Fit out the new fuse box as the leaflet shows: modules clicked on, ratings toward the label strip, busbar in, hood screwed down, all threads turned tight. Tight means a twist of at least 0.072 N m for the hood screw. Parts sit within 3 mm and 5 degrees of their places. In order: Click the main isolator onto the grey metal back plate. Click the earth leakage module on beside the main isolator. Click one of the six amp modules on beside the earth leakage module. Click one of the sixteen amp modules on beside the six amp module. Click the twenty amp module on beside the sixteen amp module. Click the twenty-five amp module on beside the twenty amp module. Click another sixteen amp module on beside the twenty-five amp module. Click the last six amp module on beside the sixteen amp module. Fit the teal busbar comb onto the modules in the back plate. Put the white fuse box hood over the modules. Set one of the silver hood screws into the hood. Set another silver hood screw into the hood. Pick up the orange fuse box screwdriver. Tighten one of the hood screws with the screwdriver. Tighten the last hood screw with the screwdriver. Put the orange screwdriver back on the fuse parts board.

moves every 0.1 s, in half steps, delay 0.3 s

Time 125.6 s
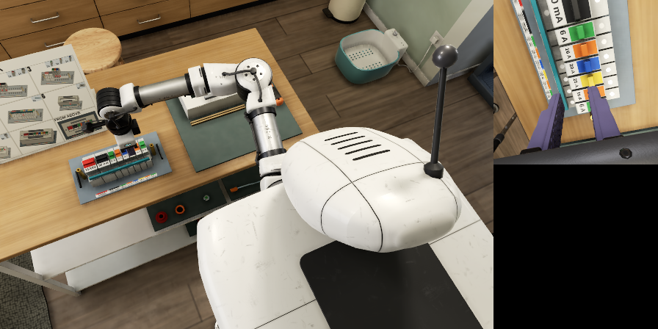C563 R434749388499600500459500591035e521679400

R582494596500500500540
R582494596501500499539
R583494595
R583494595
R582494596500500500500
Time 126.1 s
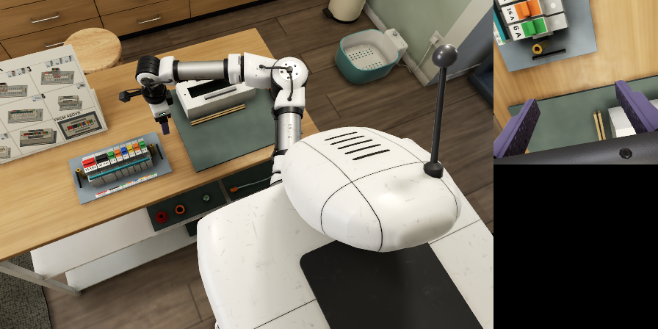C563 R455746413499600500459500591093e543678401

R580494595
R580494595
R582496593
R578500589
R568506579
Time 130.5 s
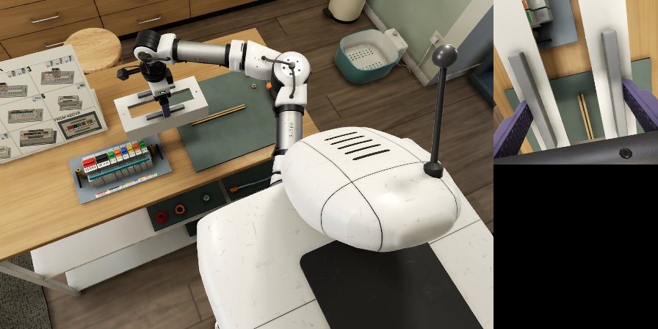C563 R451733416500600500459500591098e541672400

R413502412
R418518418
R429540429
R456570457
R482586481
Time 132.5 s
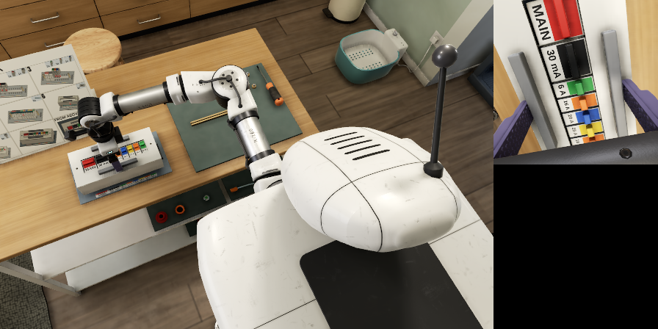C563 R418757384499600500459500591098e507683396

hold
R500504500500500500512
hold
hold
hold
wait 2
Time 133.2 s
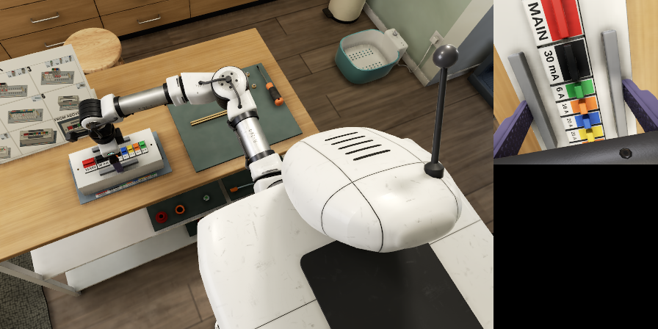C563 R418759384499600500459500591098e507684396

hold
hold
R500476500
R500456500
R500462500
hold
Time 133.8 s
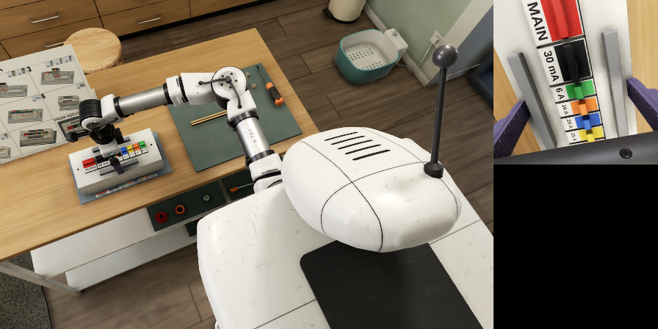C563 R418759384499600500459500591110e507684396

R499498499
hold
hold
hold
R518492513500500500460
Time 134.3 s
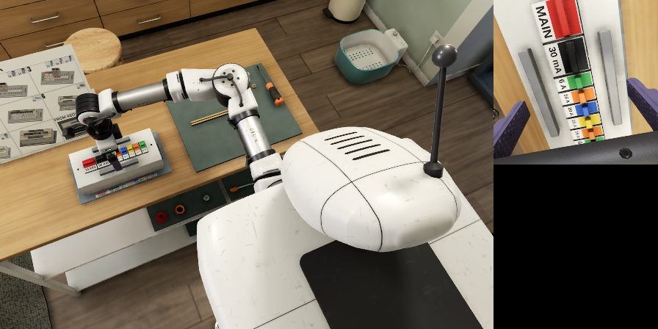C563 R418753384499600500459500591110e507681396

R538486530500500500460
R564486552500500500460
R582494565
R592500572499500499460
R593504574499500499460
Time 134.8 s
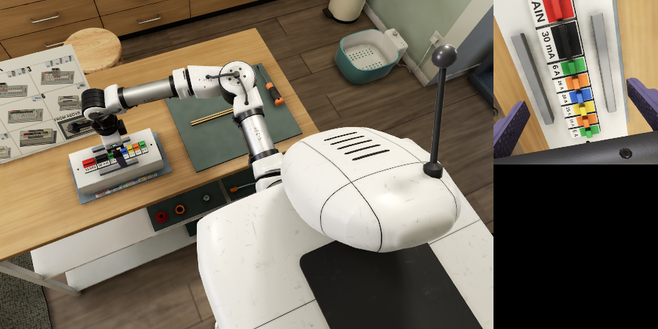C563 R423751388499600500459500591110e511680397

R593506574500500500460
R593506574500500500462
R595506573
R595508573
R593508574
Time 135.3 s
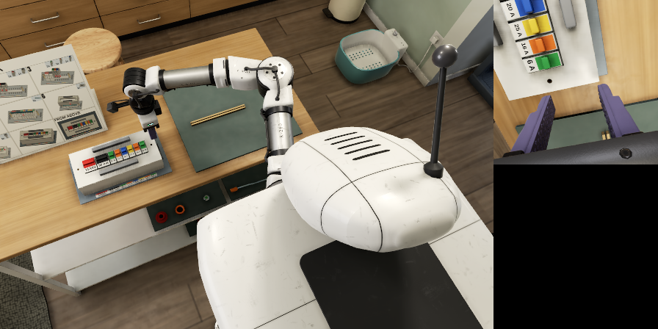C563 R447751406499600500459499591043e534679401

R593508574
R593508574
R593508574
R593508574
R595508573
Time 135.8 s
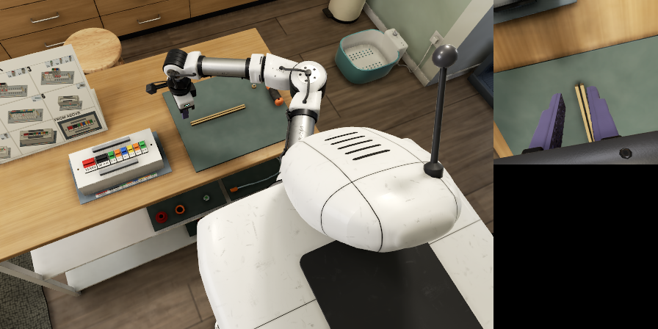C563 R471753425499600500459500591026e555680400

R593508574
R593506574
R593506574
R593508574
R593510574
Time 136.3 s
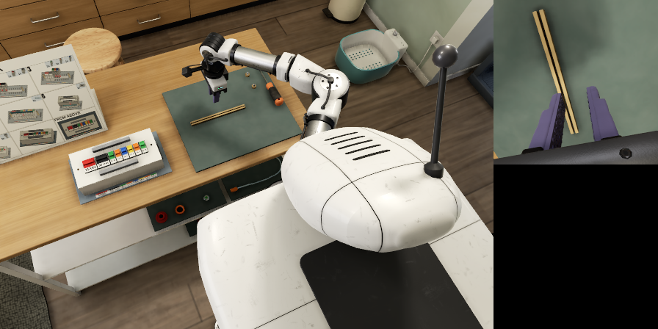C563 R496755444499600500459500591026e570682396

R592514572
R586518567
R575520558
R553524541
R531524526
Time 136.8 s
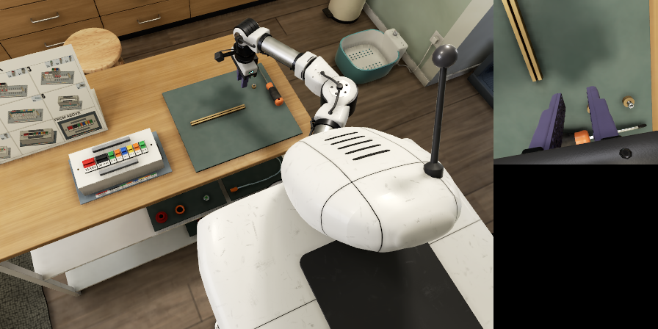C563 R520758463499600500459500591026e576686394

R511516512
R504506504
hold
hold
R500520500
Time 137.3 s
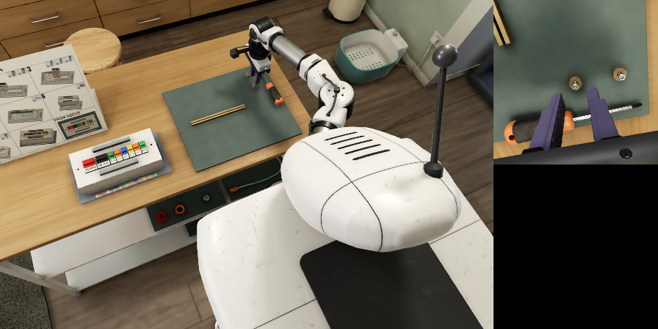C563 R530763471499600500459500591026e576691394

R501538499
R501546499
R500536500
R500520500
R500506500
hold
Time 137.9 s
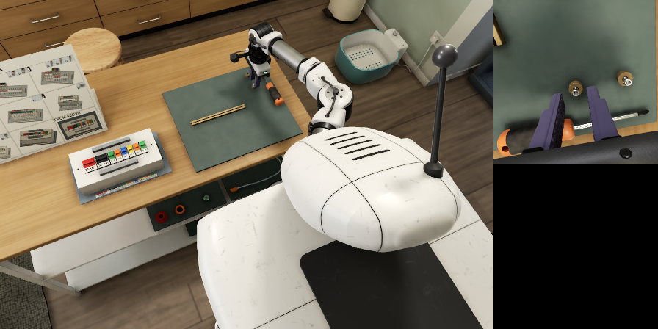C563 R530769471499600500459500591026e576694394

hold
R500500500500500500474
hold
hold
hold
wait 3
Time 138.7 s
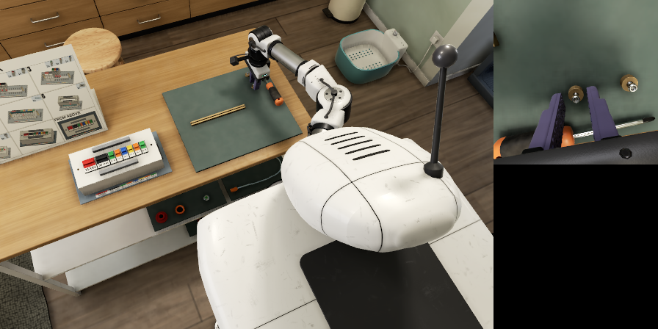C563 R530771471499600500459499591026e576695395

hold
R500486500
R497460500
R487430493
R472408480
R451406464
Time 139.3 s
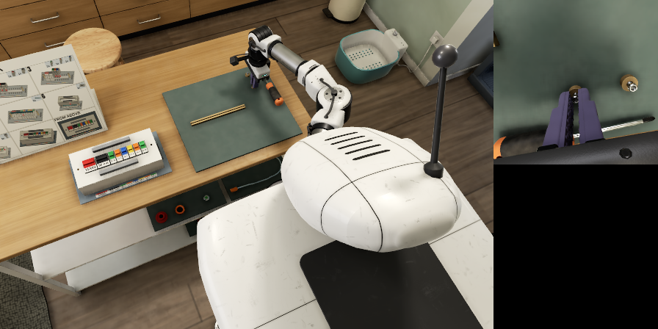C563 R530771471499600500459500591008e576695395

R429422449
R413446439
R407468432
R402484430
R400496427
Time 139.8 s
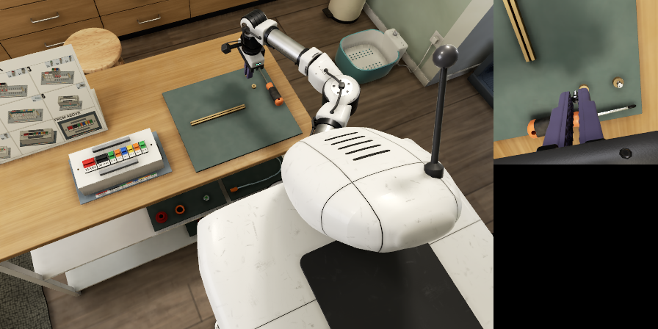C563 R521750464500600501459499591008e577683393

R400500427
R400500427
R400500427
R400500427
R400500427
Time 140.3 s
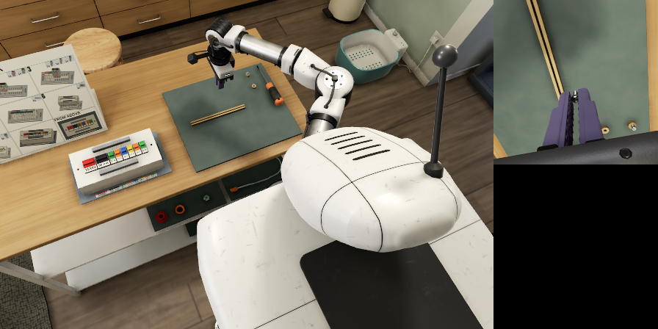C563 R495746446500600501459499591008e570678395

R400500427
R401500429
R401500429
R400500427
R400500427
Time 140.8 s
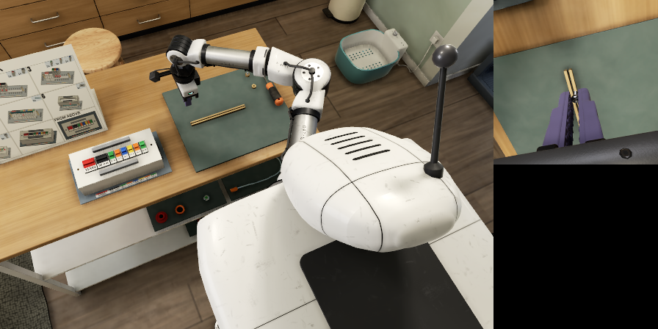C563 R469746427500600500459500591008e555676399

R398500429
R399500430
R401500429
R400500427
R400500427
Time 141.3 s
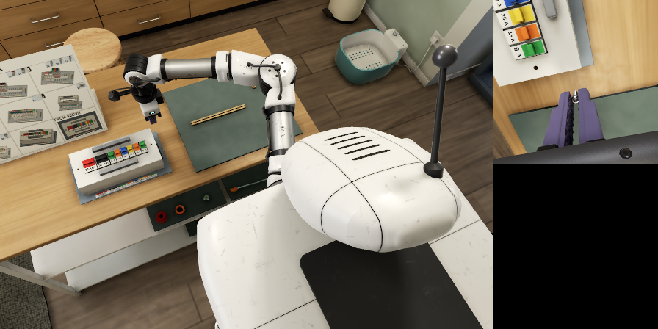C563 R443746409500600500459500591008e533676400

R400500427
R401502429
R402506427
R405514430
R412522438
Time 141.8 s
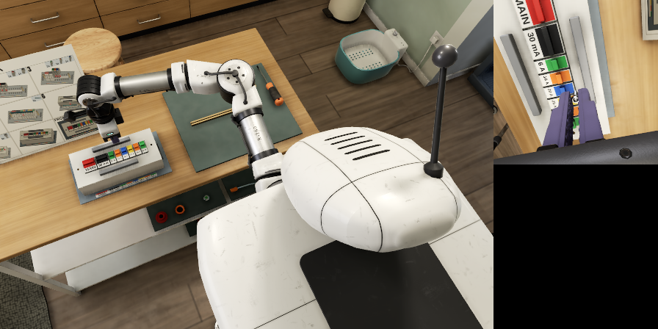C563 R417746390500600499459500591008e507678395

R432528452
R458532471
R480526485
hold
hold
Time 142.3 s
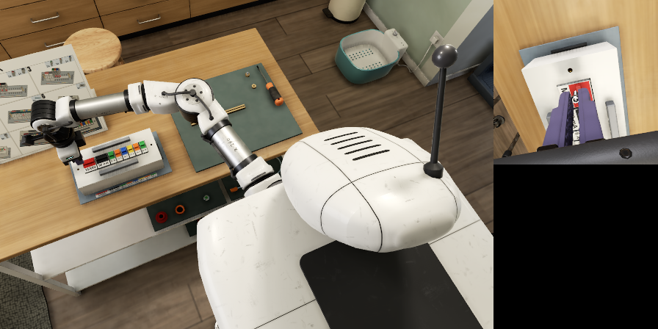C563 R394750373500600499459501591008e484683384

hold
R500500500
R499504501
R499510501
R500512500
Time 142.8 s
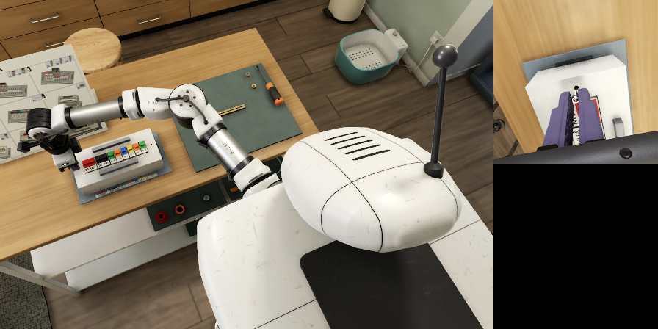C563 R392753372499600499459500591008e481685382

R500510500
R500508500
R500510500
R500512500
R500512500
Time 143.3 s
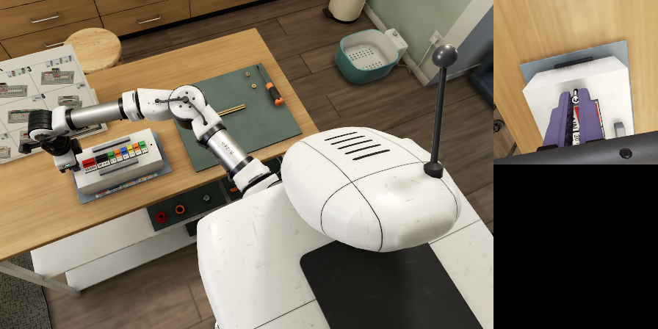C563 R392755372500600499459500591008e481686382

R500512500
R500510500
R500508500
hold
hold
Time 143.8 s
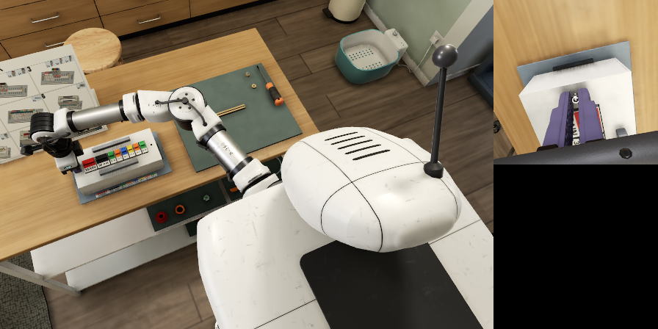C563 R392758372499600499459500591008e481687382

R501504501501500499518
hold
hold
hold
R500502500
hold
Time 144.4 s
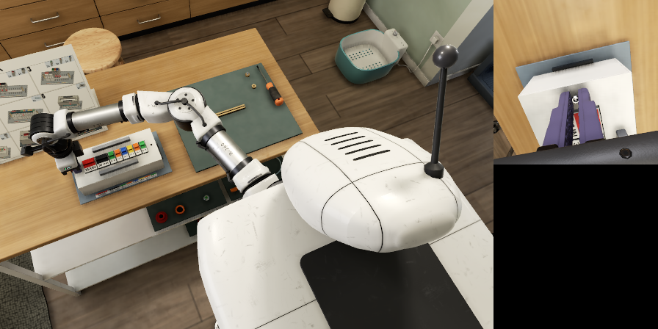C563 R392759372500600500459500591009e481688382

hold
hold
R511478509
R526458522
R553454546
R575468566
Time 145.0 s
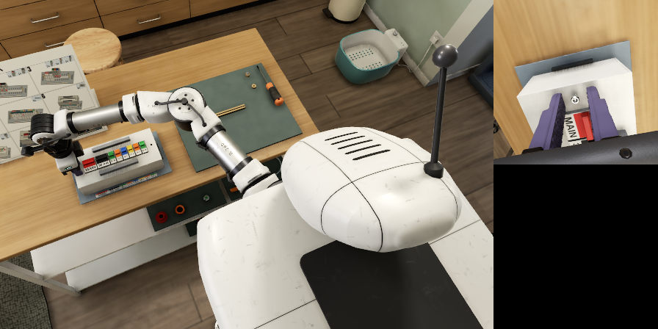C563 R392759372500600500459500591026e481688382

R590484580
R596494582
R596502582
R595504581
R595506581
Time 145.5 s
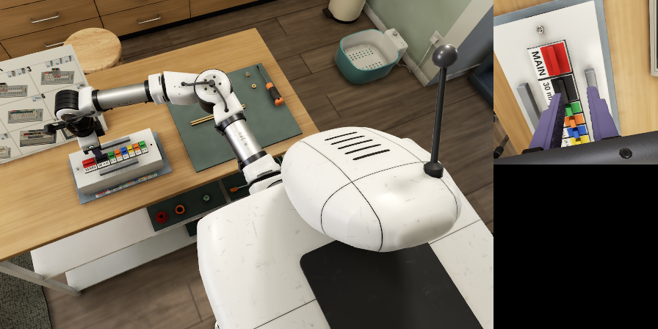C563 R409751387499600501459499591026e496681391

R595506584
R595506584
R596506582
R595506581
R595506581
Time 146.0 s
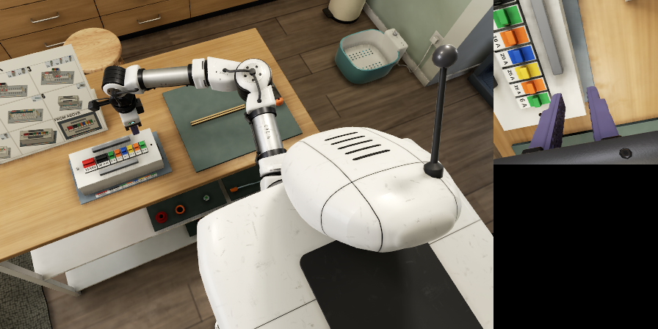C563 R434752408499600501459499591026e521680400

R595508581
R596508582
R596506582
R595506581
R595506581499502501500
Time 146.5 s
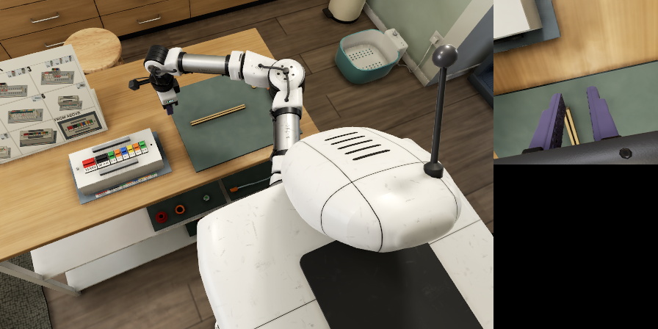C563 R458754429500600501459499591026e542681402

R595508581
R596506582500500500500
R595506581
R595506581
R595508581
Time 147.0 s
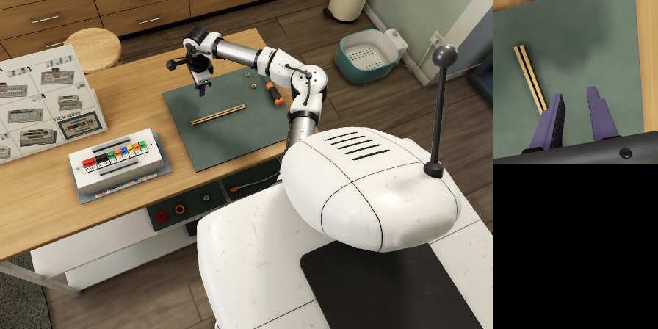C563 R483755450499600500459500591026e557683400

R595508584
R593512582
R586516575
R578520567
R556524549
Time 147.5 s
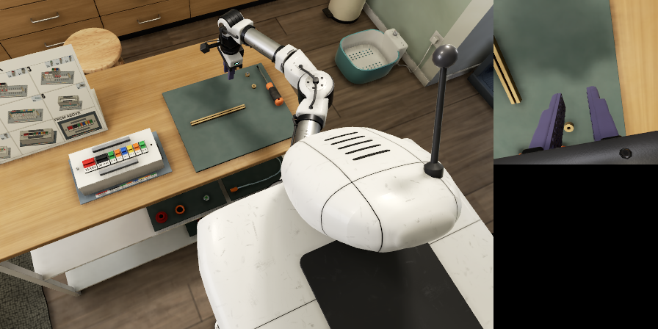C563 R508757471499600500459500591026e562688399

R533526529
R512518513
hold
hold
hold
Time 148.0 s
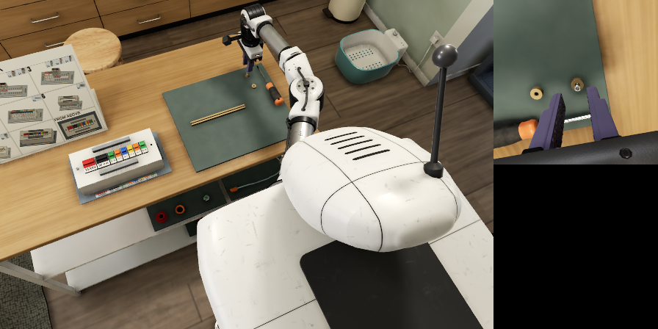C563 R523763484499600500459500591026e558694401

R503520500
R504538501
R503546503
R500536503
R500520500
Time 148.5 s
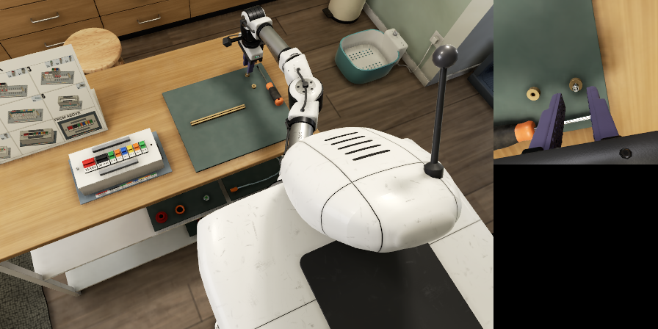C563 R524765484499600500459499591026e557695401

hold
R500500500
hold
R500500500500500500474
hold
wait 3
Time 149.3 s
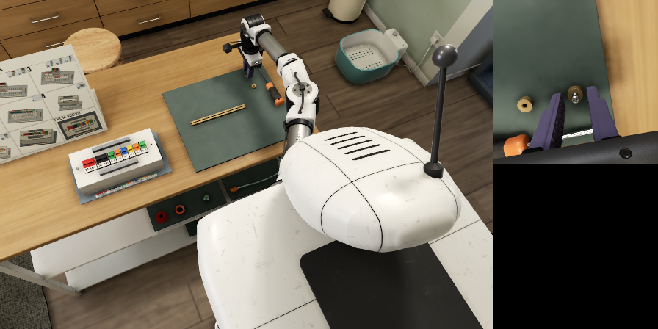C563 R524772485499600500459499591026e556699401

hold
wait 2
R500496500
R499474499
R494446494
R485416481
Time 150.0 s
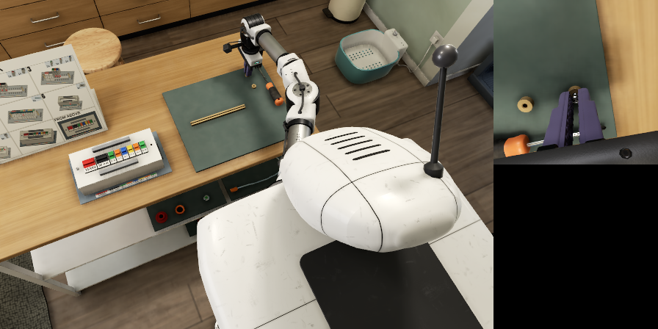C563 R524772485499600500459499591008e556699401

R470404465
R450412445
R436432428
R427458415
R421478409
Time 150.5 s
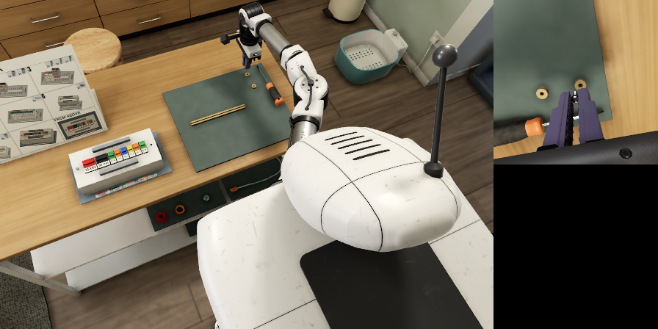C563 R521756481499600501459499591008e561690400

R417492408
R415498406
R415502406
R417500408
R417500408e473480504
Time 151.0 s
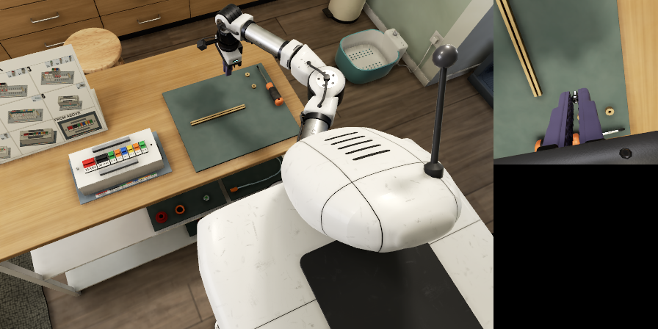C563 R502746460500600501459499591008e567680397

R415500406
R418500407
R418500407
R418500409
R417502408
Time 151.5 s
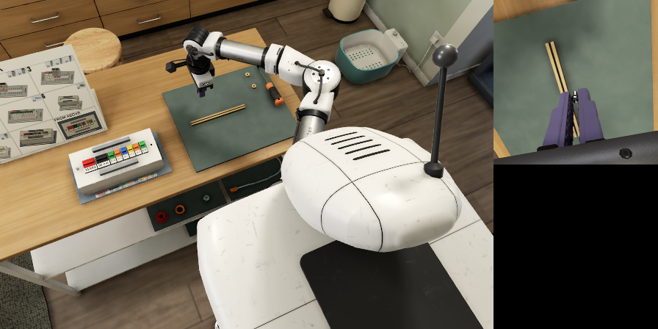C563 R480746436500600501459499591008e562675397

R417504408
R418508409
R425516417
R435524427
R456530448
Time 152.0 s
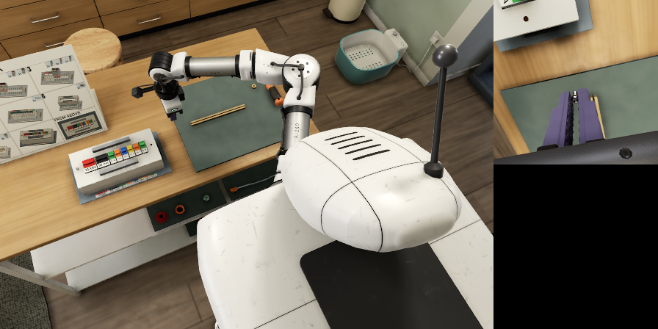C563 R459746412500600500459500591008e548673399

R475532471
R492520489
R497508497
hold
hold
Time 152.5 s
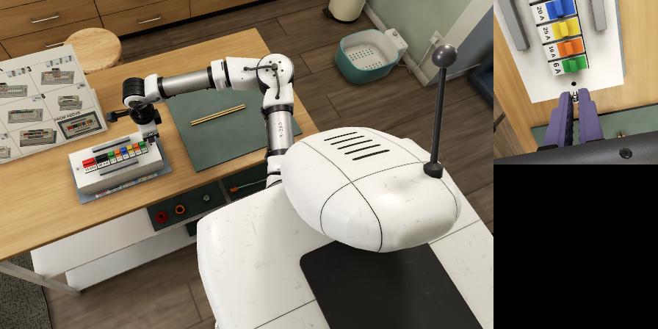C563 R445752396500600500459500591008e534675400

R501506501
R501512501
R500512500
R500510500
R500510500
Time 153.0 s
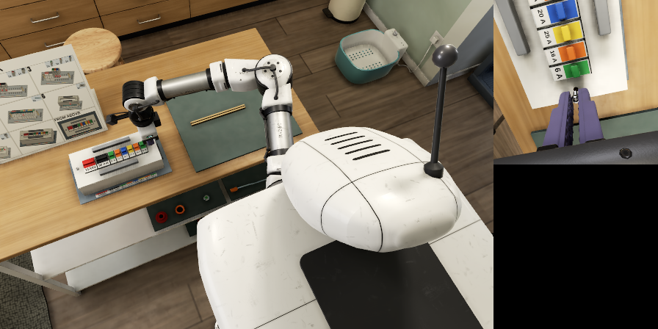C563 R445754396499600500459500591008e533676401

R500510500
R500510500
R500512500
R500512500
R500508500
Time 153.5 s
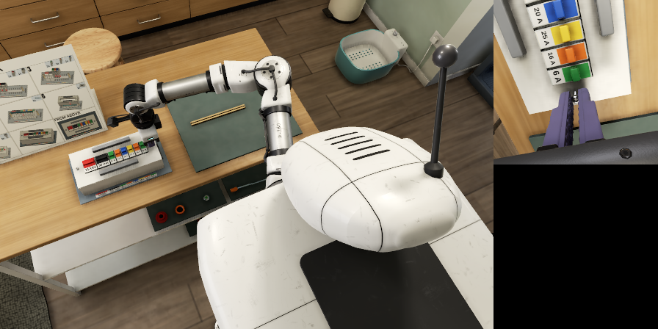C563 R445757396499600500459500591008e533678401

R500504500
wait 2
R500502500500500500540
R500502500500500500540
R500502500500500500540
R500502500500500500540
R500502500500500500540
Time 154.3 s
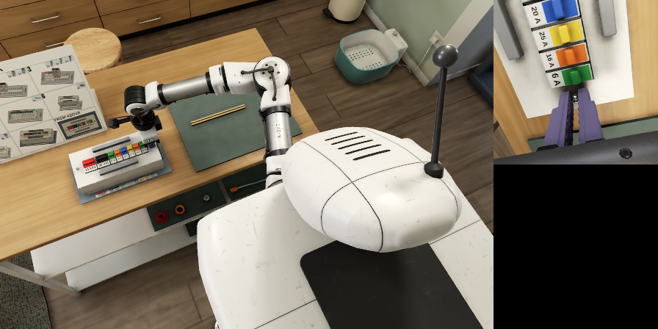C563 R445759396499600500459500591008e533679401

R500500500500500500531
hold
hold
hold
hold
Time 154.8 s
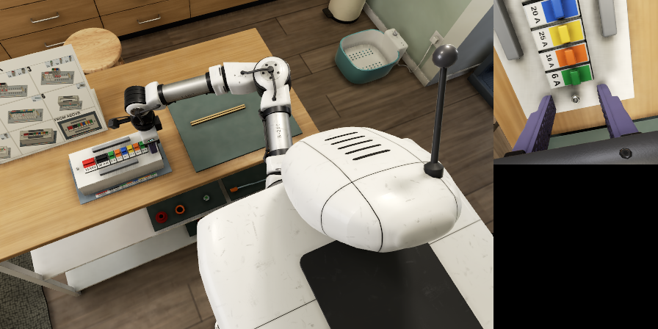C563 R445759396499600500459500591048e533679401

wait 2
R513480507503504500500
R529460516504508501500
R562456532510518504500
R592470547514528509500
R609486559518538513500
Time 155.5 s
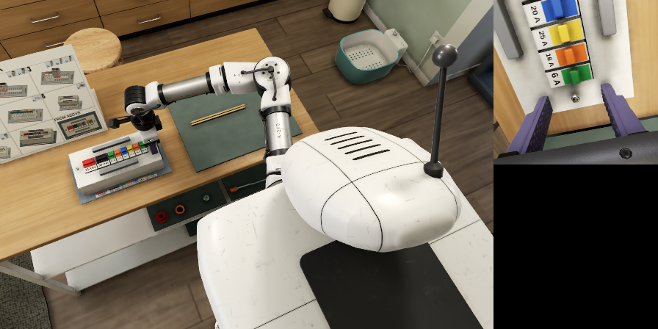C563 R445758396499600500460499592056e533678401

R612498559520544515500
R611506557521548519500e629504467
R611510560522550523500e635528462
R612510562522552526500e631530452
R609508561522552529500
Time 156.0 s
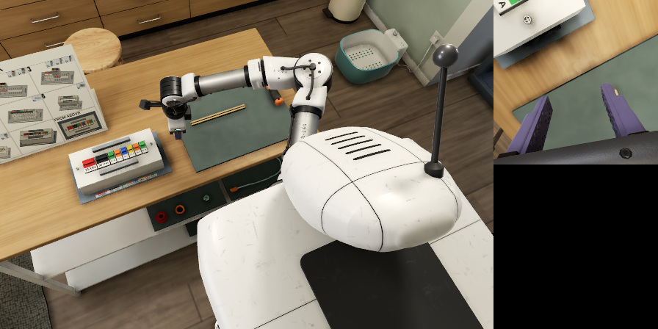C563 R468751408493599515486484598056e559669396

R609508559521552533500
R611508560521552536500
R611508560519550540500
R611508560518548541500
R612508559516544543500
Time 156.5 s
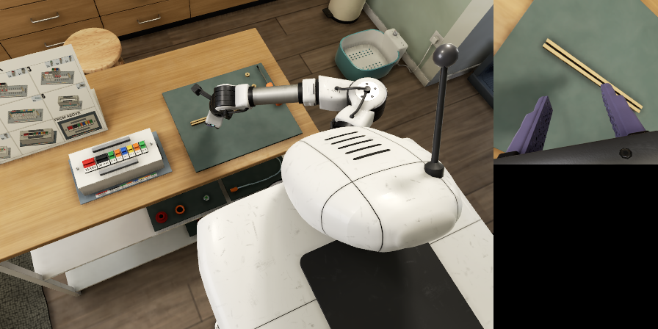C563 R496754423482590539536469588056e592676382

R612506559515540541500
R612508559513536540500e559578396
R611510557511532537500
R605514554509524533500
R592516547507518527500
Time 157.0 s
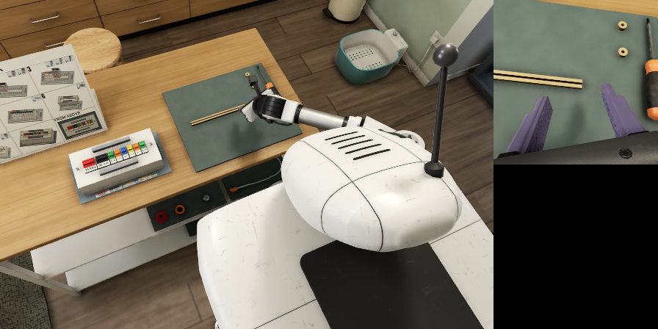C563 R525755439472574561578480560056e617695356

R570520532504512518500e508520468
R545520521503506509500
R521514510
hold
hold
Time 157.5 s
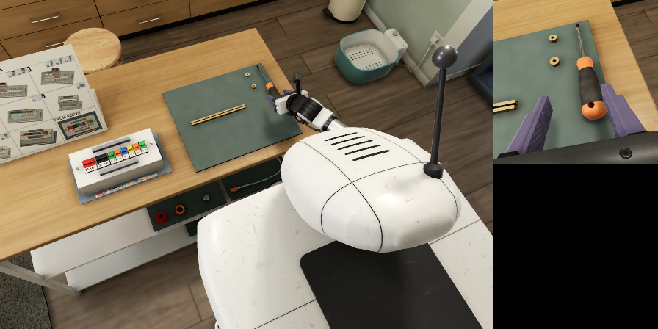C563 R550759451467561572591499542056e624707339

hold
R496514510
R493530518
R488542525
R487542527
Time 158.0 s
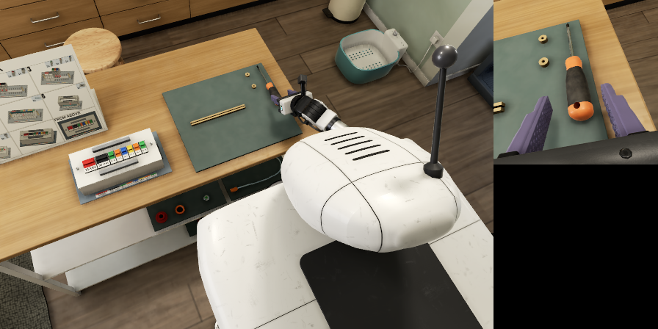C563 R553761453467560573591500541056e624708338

R488536522
R491528517
R496514510
hold
hold
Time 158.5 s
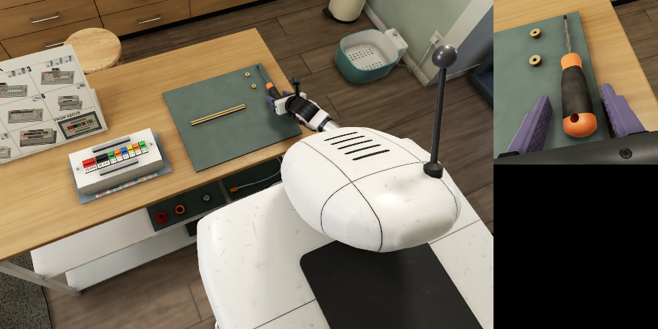C563 R550770459467560573591500541056e621715344

R501500499
hold
hold
R500500500500500500496
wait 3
R500500500500500500496
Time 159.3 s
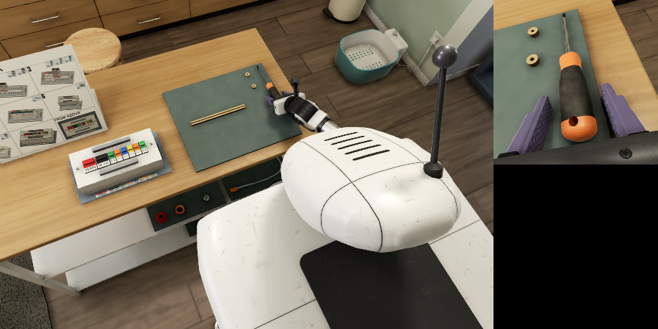C563 R550771460467560573591500541056e620717345

hold
R500500500500500500496
hold
R500500500500500500496
hold
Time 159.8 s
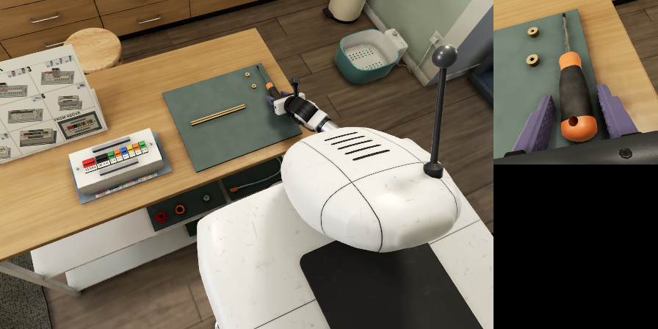C563 R550771460467560573591500541048e620717345

R500500500500500500496
hold
R500500500500500500496
hold
R500500500500500500496
